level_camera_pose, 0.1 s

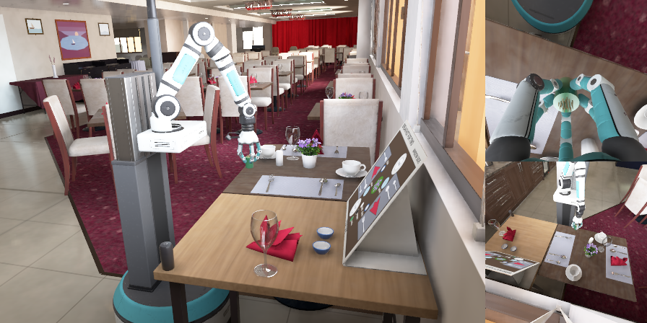R 7 572 1852, 0 100 -1, 79 0 61, 35, tips 0 -24 146, 23 -8 146, 15 21 146, -16 22 146, -24 -8 146. Base. Camera 659, -1 30 95, 100 4 0
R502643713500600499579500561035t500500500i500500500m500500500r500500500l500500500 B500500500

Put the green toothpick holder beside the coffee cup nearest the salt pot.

R505643727500600500579500561020t500511495i487504494m491488493r509487493l514506493
